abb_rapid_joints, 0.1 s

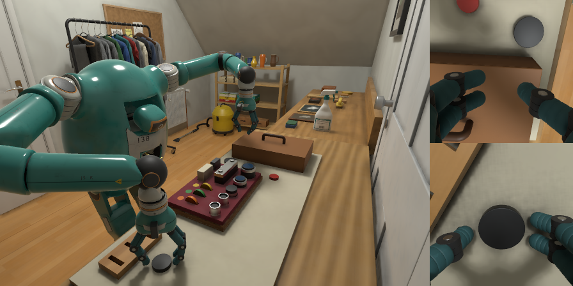R joints 62 70 -62 105 79 -80 10, 438 -301 35, 0 0 -100, 78 62 0, 54, tips 0 -36 145, 12 35 147, -12 35 146. L joints 81 91 -71 121 -83 81 -131, 383 328 165, 0 0 -100, -100 -1 0, 30, tips 0 24 145, 12 -23 147, -12 -23 147. Torso joints 475. Base. Camera 775 -608 508, -47 80 -37, 87 50 -2
T_ROB_R: MoveAbsJ [61.7,70.4,-61.7,105.2,79.1,-79.5,9.8], vmax, fine, tool0;
T_ROB_R: g_MoveTo 54.0;
T_ROB_R: Set_thumb [0.0,-36.1,145.4];
T_ROB_R: Set_index [11.5,35.3,146.5];
T_ROB_R: Set_middle [-11.5,34.8,146.2];
T_ROB_L: MoveAbsJ [81.3,90.9,-70.9,120.5,-82.5,81.1,-131.2], vmax, fine, tool0;
T_ROB_L: g_MoveTo 30.5;
T_ROB_L: Set_thumb [0.0,24.4,145.5];
T_ROB_L: Set_index [11.5,-23.3,146.7];
T_ROB_L: Set_middle [-11.5,-23.1,146.6];
Set_torso [475.0];
Set_base [0.0,0.0,0.0];

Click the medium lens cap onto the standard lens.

T_ROB_R: MoveAbsJ [61.0,69.8,-62.1,104.6,78.3,-78.8,9.6], vmax, fine, tool0;
T_ROB_R: g_MoveTo 56.4;
T_ROB_R: Set_thumb [0.0,-37.0,145.4];
T_ROB_R: Set_index [11.5,36.7,146.5];
T_ROB_R: Set_middle [-11.5,36.0,146.2];
T_ROB_L: g_MoveTo 30.7;
T_ROB_L: Set_thumb [0.0,24.2,145.4];
T_ROB_L: Set_index [11.5,-23.5,146.6];
T_ROB_L: Set_middle [-11.5,-22.5,146.6];
Set_base [0.0,0.2,0.0];
